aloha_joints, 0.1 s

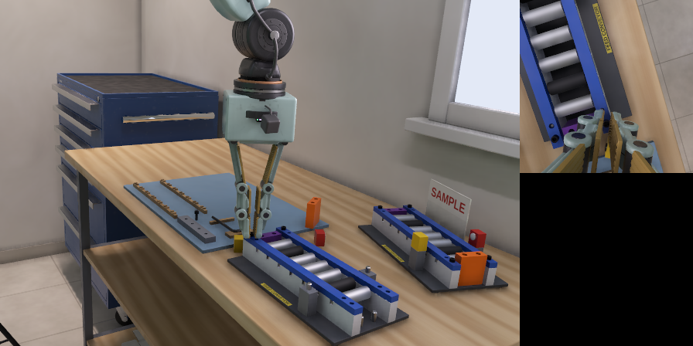R joints 14 62 80 -1 38 -77, 921 -217 77, 0 -1 -100, -90 44 0, 8. Torso joints 264. Base. Camera 421 -951 429, 55 79 -27, 83 -56 6
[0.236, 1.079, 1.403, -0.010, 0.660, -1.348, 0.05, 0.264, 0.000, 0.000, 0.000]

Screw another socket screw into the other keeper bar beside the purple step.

[0.237, 1.080, 1.399, -0.001, 0.663, -1.000, 0.00, 0.264, 0.000, 0.000, 0.000]
